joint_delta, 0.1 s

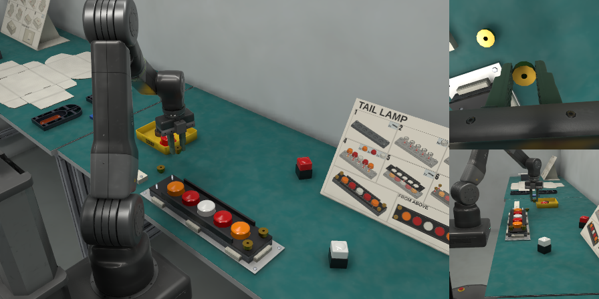R joints -39 34 95 0 51 -36, 450 231 87, 0 0 -100, 97 -26 0, 25. Torso joints 410. Base. Camera -335 -735 902, 60 58 -55, 69 -73 -2

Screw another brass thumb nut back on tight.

R500472507500522236475 B500500500
